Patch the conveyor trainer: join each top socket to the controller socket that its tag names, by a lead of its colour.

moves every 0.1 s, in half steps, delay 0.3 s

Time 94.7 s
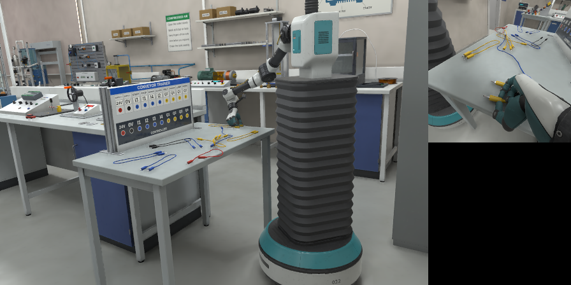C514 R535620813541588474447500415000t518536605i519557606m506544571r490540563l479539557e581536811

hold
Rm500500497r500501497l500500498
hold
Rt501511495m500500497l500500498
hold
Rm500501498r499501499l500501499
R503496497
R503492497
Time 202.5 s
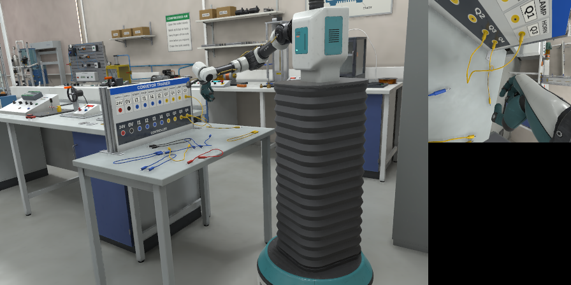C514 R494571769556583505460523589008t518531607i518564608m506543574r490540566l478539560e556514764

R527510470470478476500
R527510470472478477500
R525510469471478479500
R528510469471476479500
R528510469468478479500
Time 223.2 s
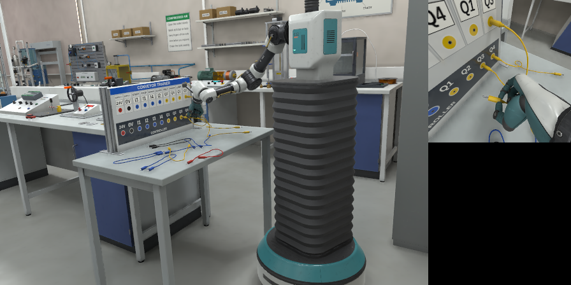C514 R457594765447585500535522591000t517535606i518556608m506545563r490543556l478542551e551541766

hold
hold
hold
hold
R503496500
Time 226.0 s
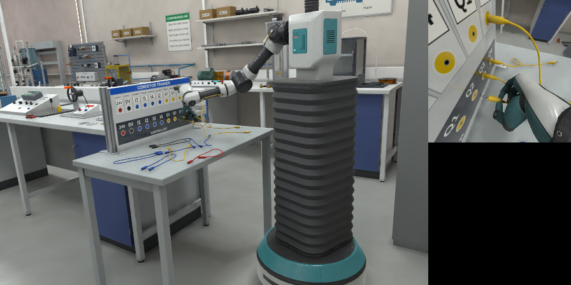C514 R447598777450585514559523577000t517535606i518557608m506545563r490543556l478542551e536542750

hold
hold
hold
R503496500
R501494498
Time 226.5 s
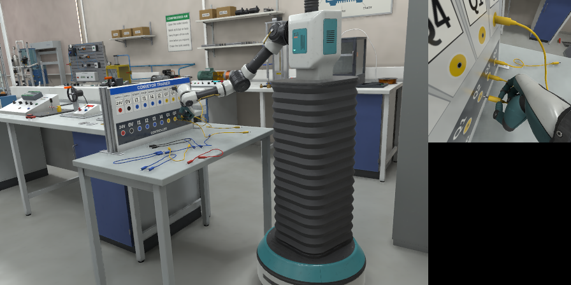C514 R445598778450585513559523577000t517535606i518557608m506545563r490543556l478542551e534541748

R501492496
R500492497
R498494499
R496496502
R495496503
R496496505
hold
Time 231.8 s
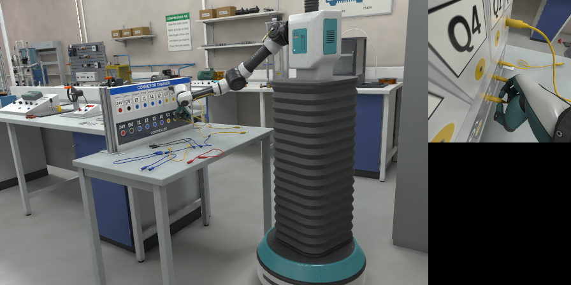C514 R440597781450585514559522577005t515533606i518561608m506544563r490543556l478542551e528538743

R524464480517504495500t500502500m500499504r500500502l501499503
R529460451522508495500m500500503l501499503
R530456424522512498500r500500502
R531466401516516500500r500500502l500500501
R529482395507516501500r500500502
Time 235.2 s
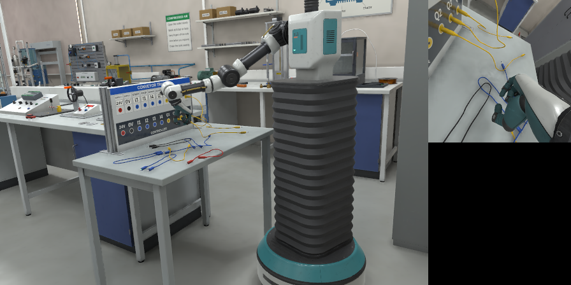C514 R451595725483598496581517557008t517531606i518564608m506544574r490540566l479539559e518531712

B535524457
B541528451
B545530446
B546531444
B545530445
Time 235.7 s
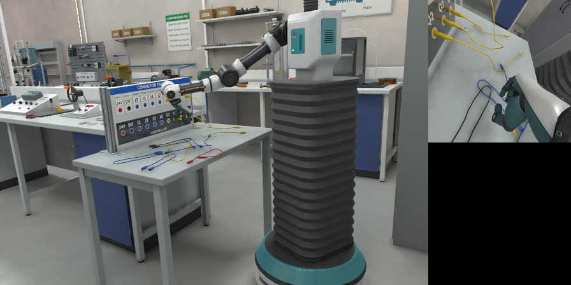C514 R451595728482598497585517549008t517531606i518564608m506544574r490540566l479539559e516530708

B541528451
B536524457
B528519465
B519513475
B509507488
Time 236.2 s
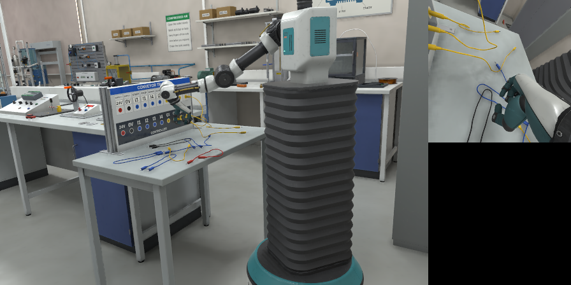C514 R451595733482598501593517532008t517531606i518564608m506544574r490540566l479539559e511530701

B505506492
B508513485
B517525469
B525537456
B532546445
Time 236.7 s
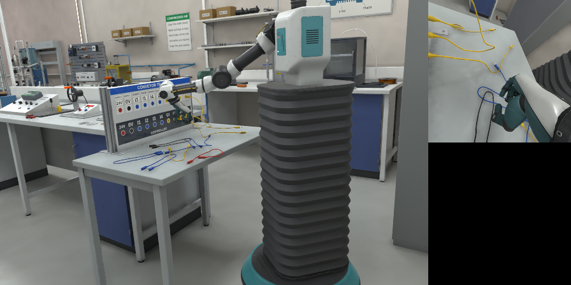C514 R451595736482598502595517525008t517531606i518564608m506544574r490540566l479539559e510530700

B535550440
B537551437
B535549439
B531544445
B525536455
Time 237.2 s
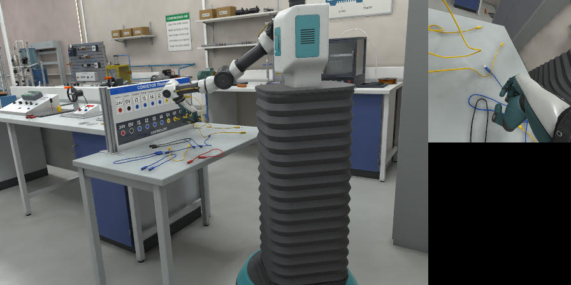C514 R460595734483598505598517509008t517531606i518564608m506544574r490540566l479539559e512531689

B518526467
B510514483
hold
hold
hold
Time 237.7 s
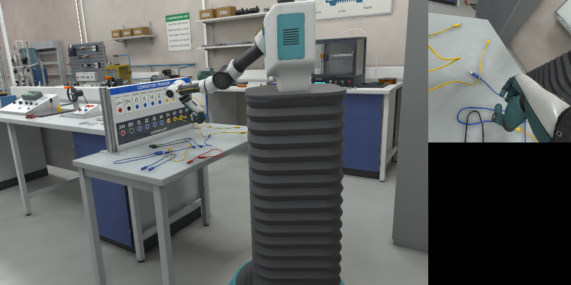C514 R469595732484598508598517491008t517531606i518564608m506544574r490540566l479539559e512530680

hold
hold
hold
hold
hold
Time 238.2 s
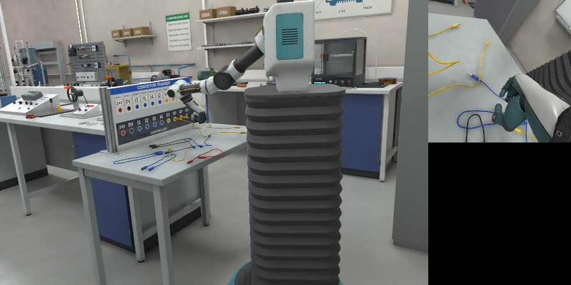C514 R471595734484598508598517490008t517531606i518564608m506544574r490540566l479539559e512530679

hold
R503496500497492503500
R503498500495484503500
R503500503491474505500
R503502505488468508500
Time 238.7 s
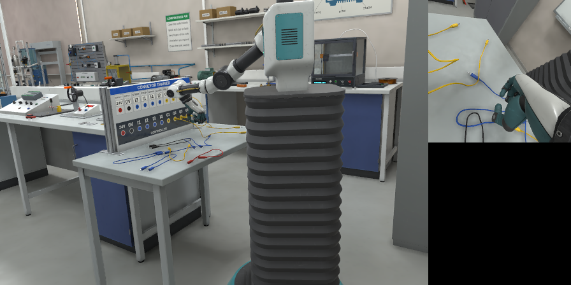C514 R470595733484598508598517490008t517531606i518564608m506544574r490540566l479539559e512530679

R502502507487464510500
R502502507487462510500
R501502506490460510500
R501502506491458511500
R501502506491458511500
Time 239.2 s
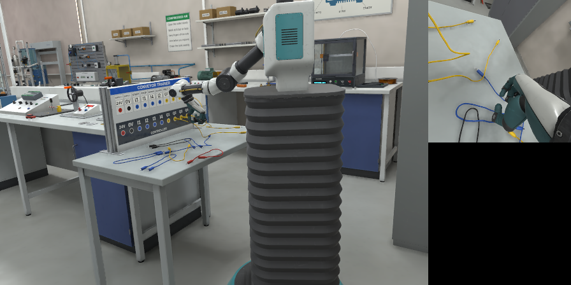C514 R470596734479598497597522509008t517531606i518564608m506544574r490540566l479539559e516533680

R502502507492458509500
R501502506494458511500
R501502506497460510500
R499502504497460510500
R499502504498458509500
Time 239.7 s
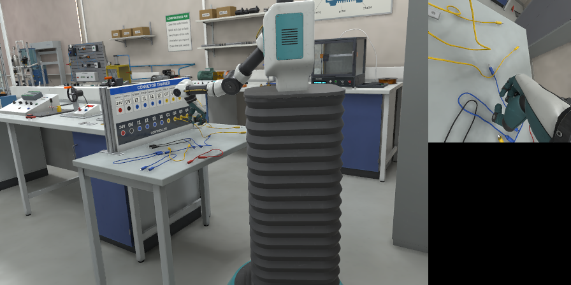C514 R469598735475595481587531538008t517531606i518564608m506544574r490540566l479539559e522537683

R499502504500458510500
R501502506501458508500
R499502504502458510500
R500500503504458508500
R499502502504458508500
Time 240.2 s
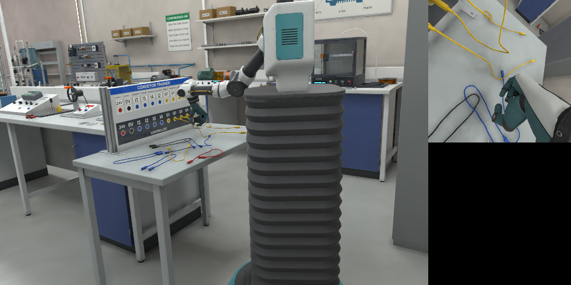C514 R469599736476593471569537562008t517531606i518564608m506544574r490540566l479539559e528540685

R499500502505458507500
R499502502507458508500
R499500502507458508500
R500502500508458506500
R500500500511458506500
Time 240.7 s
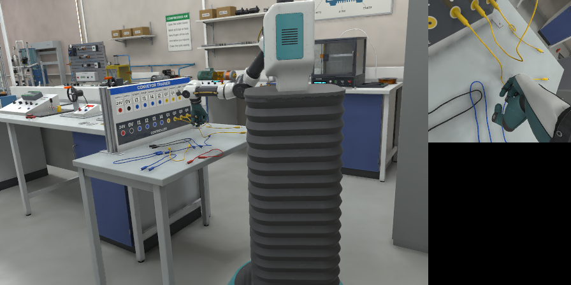C514 R468600738482592464538540584008t517531606i518564608m506544574r490540566l479539559e535543686

R500500500511460506500
R499498502511460506500
R499496502512460507500
R497498500513460506500
R497496500513460506500
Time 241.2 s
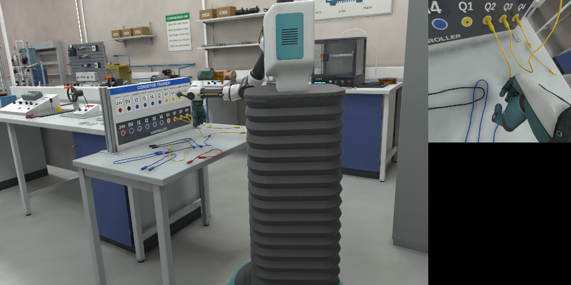C514 R468601738489593466508535593008t517531606i518564608m506544574r490540566l479539559e542545687

R496496499516460505500
R497496500516460505500
R497496500518460507500
R496496502518462507500
R496500502518462507500
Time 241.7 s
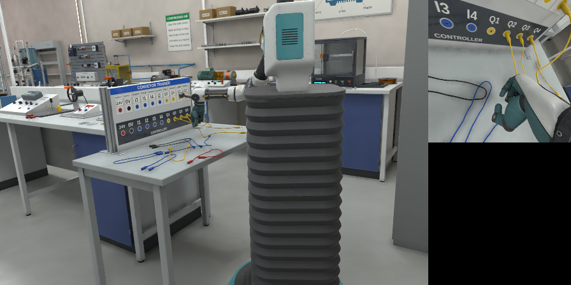C514 R467602739496596474472524593008t517531606i518564608m506544574r490540566l479539559e548547689

R496512502517464508500
R500526500515464510500
R500530497512470510500
R500526497510478510500
R498512499507488508500
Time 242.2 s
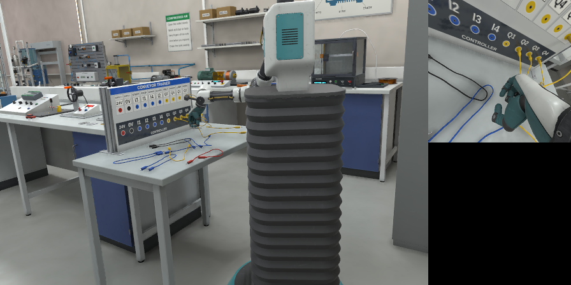C514 R466602741497599487443509582008t517531606i518564608m506544574r490540566l479539559e554548689

hold
hold
hold
hold
hold
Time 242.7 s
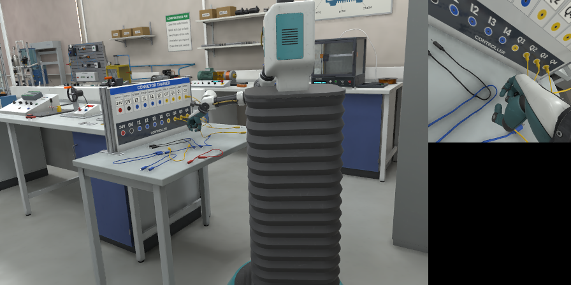C514 R466608741492599493430500572008t517531606i518564608m506544574r490540566l479539559e558549689

R498498499
hold
hold
R500496497
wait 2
R490508490
R482520481
R476532473500498500500
R476536473
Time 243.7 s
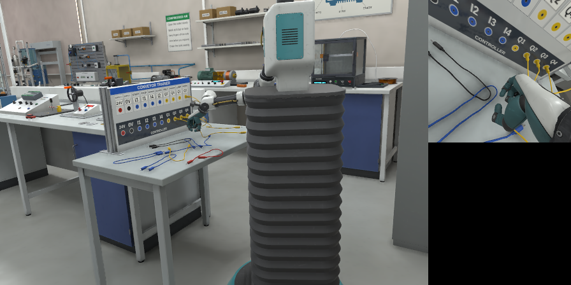C514 R465608741492599493430500572008t517531606i518564608m506544574r490540566l479539559e557549688

R480538476
R484536482
R492530488
R496520492
R501510496500500500500
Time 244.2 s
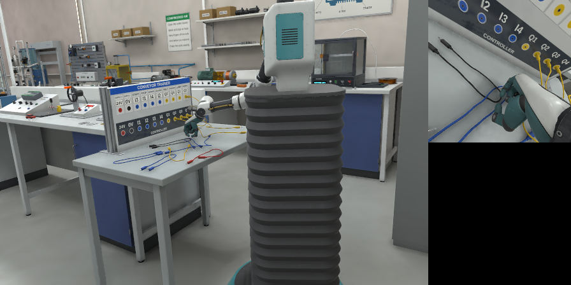C514 R460616736492599493430500571008t517531606i518564608m506544574r490540566l479539559e550552682

hold
hold
R501504498t500505500i500495500
R501506498
hold
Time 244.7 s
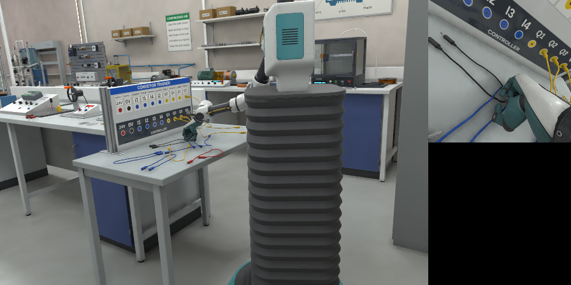C514 R459620735492599493430499571008t517531606i518564608m506544574r490540566l479539559e547552680

Ri500495500
R504506495
Ri500496500
Rt500497501i500496501
Ri500496501
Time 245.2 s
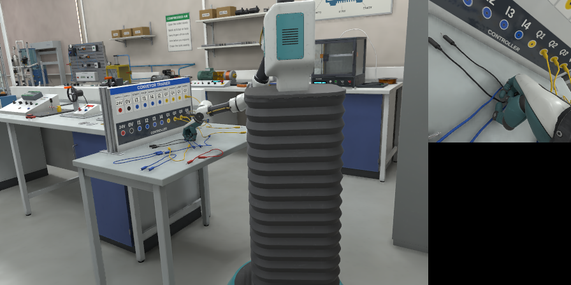C514 R459620735492599493430499571002t517534606i518559607m506544574r490540566l479539559e546552680

Ri500496501
Ri501496500
Ri501496500
Ri501496500
Rt501499501i500499500
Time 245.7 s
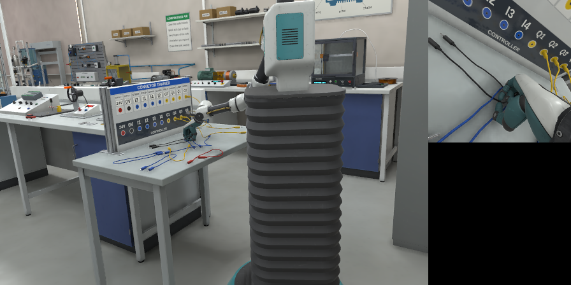C514 R459620735492599493430499571000t517534606i519553608m506544574r490540566l479539559e546552680

Rt501504499i500497498m500500499r500500499
R504504495t501508497i501494496m500500497r500500497l500500498
R504500495t502511495i502491494l501500497
R504488498m500500497r500500497
R507468498498498499500t501511496i502490494m500500497r500500497l501501497
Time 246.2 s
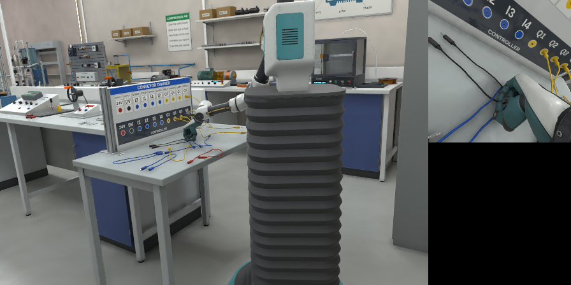C514 R459620735492599493430499571000t517535605i520549607m506544574r490540565l479539559e546552680

R506444499497496500500m500500497
R507424498497492500500i502490493m500500497r500500497l500500498
R507416495497490500500t502510495i502490493m500500497r500500497l500500498
R503412493499488502500t502509496i502491494m500500497l500500498
R502412491499488502500t501505498i501494496m500500497r499501497l500501498
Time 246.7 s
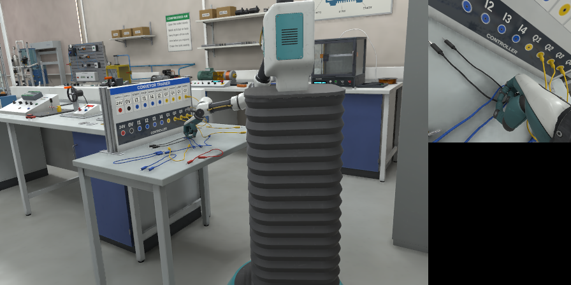C514 R460614735493599492429501570000t517537606i520549608m506544569r491540561l479540555e549552682

R500414490499486502500m500500497l500501498
R499412492497484500500
R498414490497482500500m500501498r500501499l500501499
R498412490499480502500t501506497r500502499
R499414489500480500500
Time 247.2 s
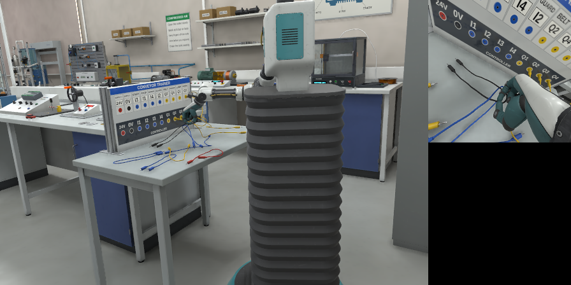C514 R460594734492599490422500562000t517536606i520550608m506544564r490541557l479541552e558547691

R500414490500480500500
R502412491500478500500
R503412493500478500500
R503412493500478500500
R502412494500480500500
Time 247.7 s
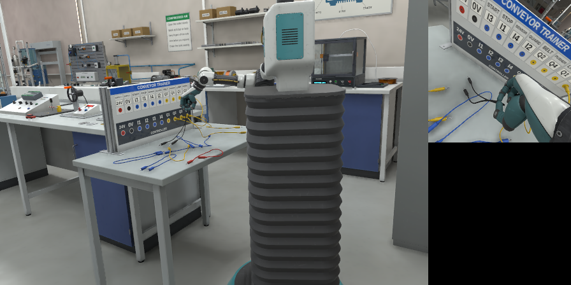C514 R460575732494599489413500549000t517536606i520550608m506545563r490543556l478541551e562537702

R502414494500480500500
R502418494500482500500
R503430493500484500500
R502450494500490500500
R503472497
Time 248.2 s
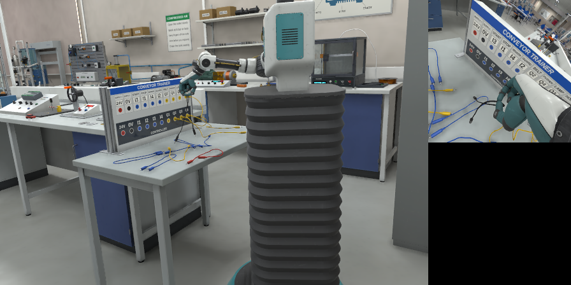C514 R461555731496599488406500533000t517536606i520550608m506545563r490543556l478541551e565521713

R501490496498498499500
hold
R500498497
hold
hold
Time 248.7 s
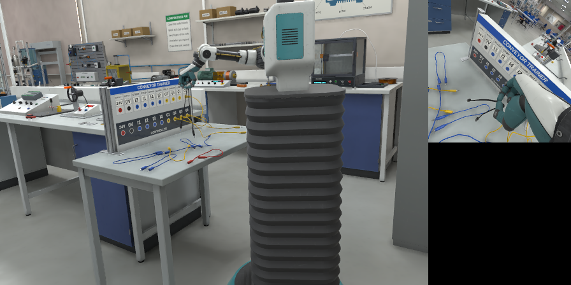C514 R461547730497599488404501527000t517536606i520550608m506545563r490543556l478541551e566511717

hold
hold
hold
hold
R509492489501492496500
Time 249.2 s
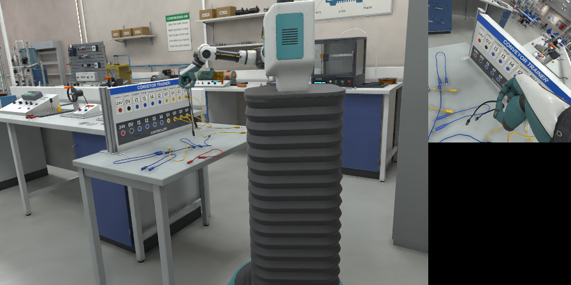C514 R461547730497599487404501527000t517536606i520550608m506545563r490543556l478541551e565511717

R519488479500482490500
R528482469500470484500
R533480462499464482500
R535478459498462483500
R537478458495460483500
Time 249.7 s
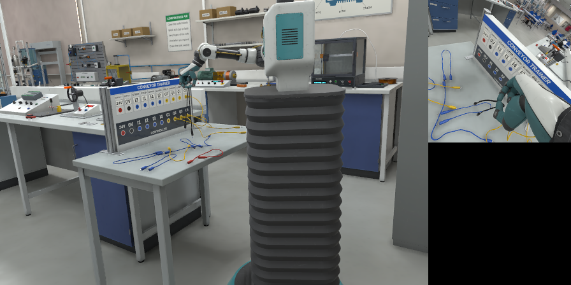C514 R464546728502599488402505520000t517536606i520550608m506545563r490543556l478541551e566509718

R537480458494460485500t501507497i501493495
R535482456493458487500t501508496i501492494
R538484456494460488500t501509496i501491494
R538488453493460489500t501510495i501490493
R538490453492460491500t501509496i501491494
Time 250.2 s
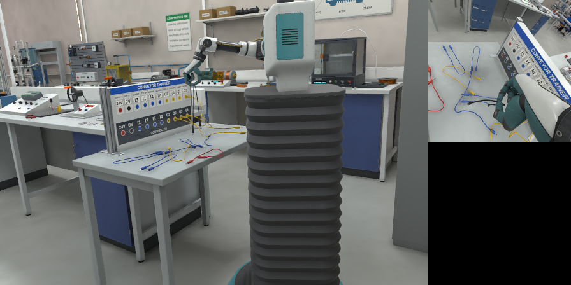C514 R473542719519598489402518488000t517536606i520550608m506545563r490543556l478541551e566502720

R538494453489458491500t501505498i501494496l500501500
R539498452488458493500t501506497i501493495
R537504450488460493500
R537510450487460494500t501506497
R537518450485460496500
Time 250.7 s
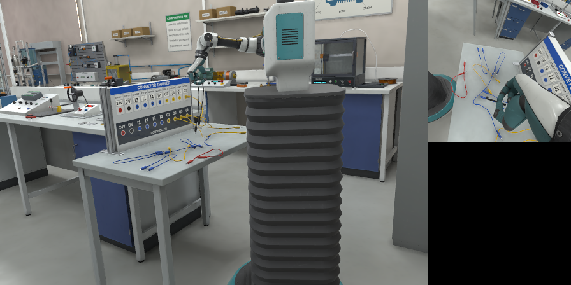C514 R482540709530595491414523455000t517536607i519550608m506545563r490543556l478542551e567497721

R539528452483460499500
R539538455480464499500
R536548462480470499500
R535556469480474502500
R531562484482480503500
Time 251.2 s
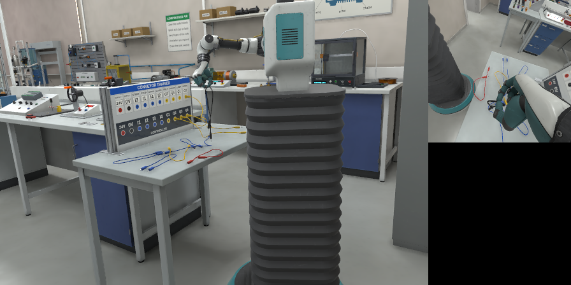C514 R491545698536593491434519427000t517536607i521549608m506545563r490543556l478542551e568497721

R530564498485486503500
R527566511486492504500i500494496
R526564521489496504500
R528558533492498504500
R528554538495500503500
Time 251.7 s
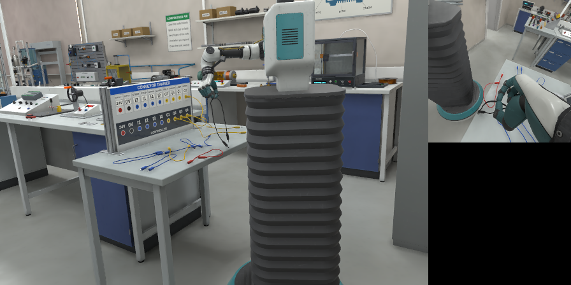C514 R499559693536592484448506415000t517536607i521549608m506545563r490543556l478542551e570501720

R532550544496502502500
R535546546496502502500
R538542549
R541536551497502503500
R542532550
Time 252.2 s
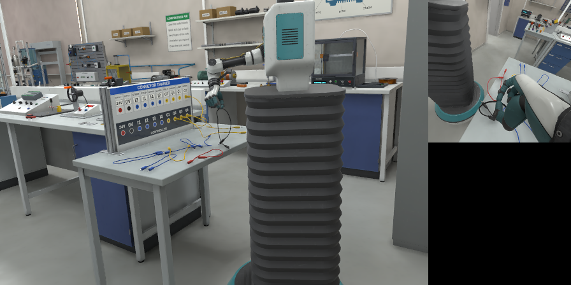C514 R506573702534592478448499414000t518536607i521549608m506545563r490543556l478542551e573505719

R545530552497502503500
R544530551499502504500
R545532552499504504500
R542532550502504507500
R544534548502506507500
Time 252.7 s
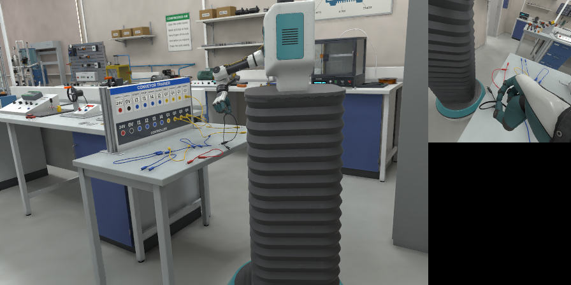C514 R515583714531592475447495415000t518536607i521549608m506545563r490543556l478542551e575505719

R544534548504506508500
R541536548505506509500
R539538547507506511500
R537540543510506510500
R537542543510508510500
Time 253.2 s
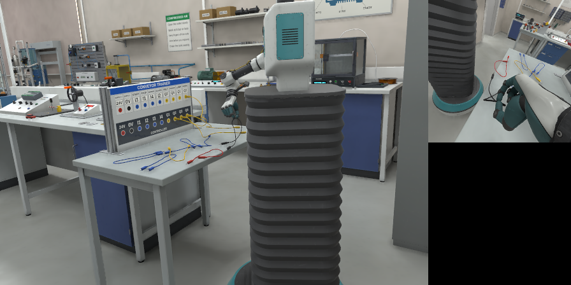C514 R525591727525594475444493418000t518536607i521549608m506545563r490543556l478542551e576507718

R539544541511508509500
R537546540512508510500
R538548539514506508500
R538548536515506507500
R535548533516506505500
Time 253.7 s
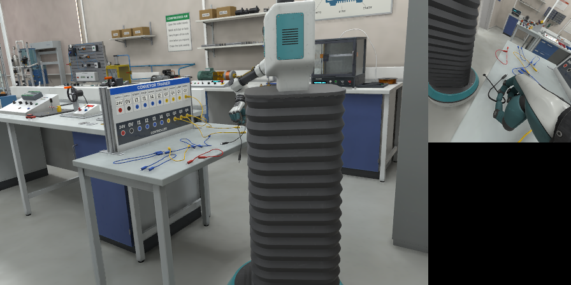C514 R534603738515597480439493421000t518536607i521549608m506545563r490543556l478542551e577514716

R531542528516506505500
R525534523515504504500
R517520511510502503500
hold
hold
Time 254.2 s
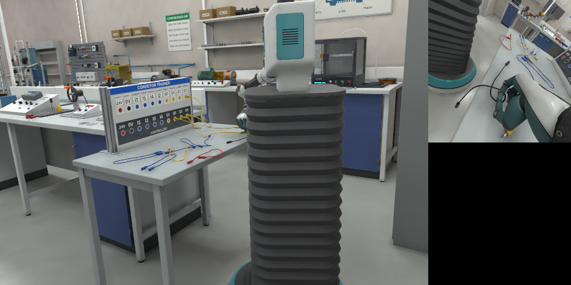C514 R542615748508599491436498423000t518536607i521549608m506545563r490543556l478542551e575522712

hold
hold
hold
hold
R499492492
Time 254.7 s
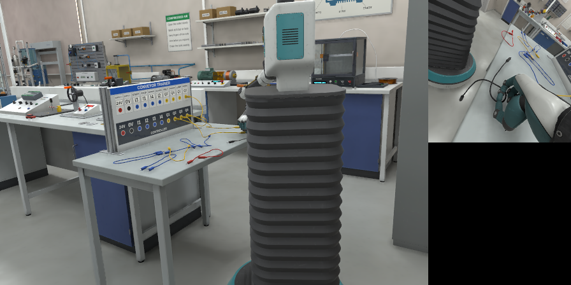C514 R543617749507600494435500424000t518536607i521549608m506545563r490543556l478542551e573524711

hold
R499492492
hold
hold
hold
